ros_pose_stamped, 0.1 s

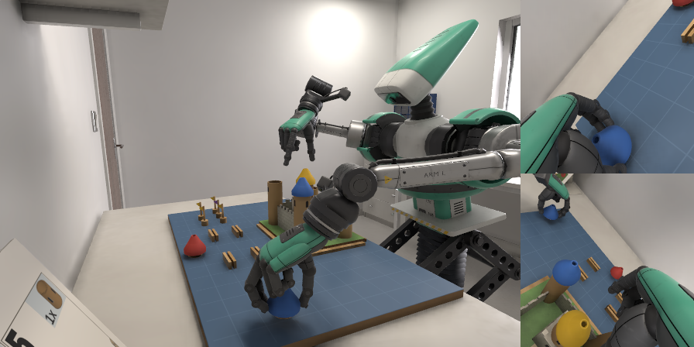R 477 28 234, 0 1 -100, 87 49 1, 64, tips 15 -9 124, 15 97 126, 7 44 74, -10 40 66, -22 39 59. L 630 393 58, 0 0 -100, -98 20 0, 47, tips 15 -15 124, 23 -76 125, 7 -77 125, -10 -43 56, -22 -41 51. Base. Camera 753 832 347, -20 -96 -18, -98 21 -3
right_pose: {position: {x: 0.4766, y: 0.0281, z: 0.2342}, orientation: {x: -0.506, y: -0.862, z: -0.007, w: 0.002}}
right_gripper: {position: 0.0644}
right_thumb: {thumb_x: 0.0153, thumb_y: -0.0092, thumb_z: 0.1239}
right_index: {index_x: 0.0150, index_y: 0.0970, index_z: 0.1263}
right_middle: {middle_x: 0.0065, middle_y: 0.0435, middle_z: 0.0741}
right_ring: {ring_x: -0.0099, ring_y: 0.0402, ring_z: 0.0657}
right_little: {little_x: -0.0216, little_y: 0.0394, little_z: 0.0591}
left_pose: {position: {x: 0.6303, y: 0.3926, z: 0.0580}, orientation: {x: -0.634, y: 0.773, z: 0.001, w: 0.002}}
left_gripper: {position: 0.0471}
left_thumb: {thumb_x: 0.0154, thumb_y: -0.0147, thumb_z: 0.1243}
left_index: {index_x: 0.0235, index_y: -0.0765, index_z: 0.1252}
left_middle: {middle_x: 0.0068, middle_y: -0.0770, middle_z: 0.1254}
left_ring: {ring_x: -0.0104, ring_y: -0.0430, ring_z: 0.0558}
left_little: {little_x: -0.0221, little_y: -0.0415, little_z: 0.0508}
base: {forward: 0.0000, left: 0.0000, turn_left: 0.000}

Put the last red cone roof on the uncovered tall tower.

right_pose: {position: {x: 0.5131, y: -0.0018, z: 0.2198}, orientation: {x: -0.514, y: -0.858, z: -0.014, w: -0.003}}
right_gripper: {position: 0.0511}
right_thumb: {thumb_x: 0.0153, thumb_y: 0.0018, thumb_z: 0.1239}
right_index: {index_x: 0.0150, index_y: 0.0899, index_z: 0.1255}
right_middle: {middle_x: 0.0065, middle_y: 0.0435, middle_z: 0.0740}
right_ring: {ring_x: -0.0099, ring_y: 0.0405, ring_z: 0.0653}
right_little: {little_x: -0.0210, little_y: 0.0392, little_z: 0.0585}
left_pose: {position: {x: 0.6255, y: 0.3818, z: 0.1065}, orientation: {x: -0.634, y: 0.773, z: 0.001, w: 0.002}}
left_gripper: {position: 0.0322}
left_thumb: {thumb_x: 0.0163, thumb_y: -0.0269, thumb_z: 0.1230}
left_index: {index_x: 0.0228, index_y: -0.0706, index_z: 0.1244}
left_middle: {middle_x: 0.0065, middle_y: -0.0705, middle_z: 0.1234}
left_ring: {ring_x: -0.0107, ring_y: -0.0426, ring_z: 0.0555}
left_little: {little_x: -0.0217, little_y: -0.0414, little_z: 0.0507}
base: {forward: 0.0000, left: -0.0002, turn_left: 0.000}
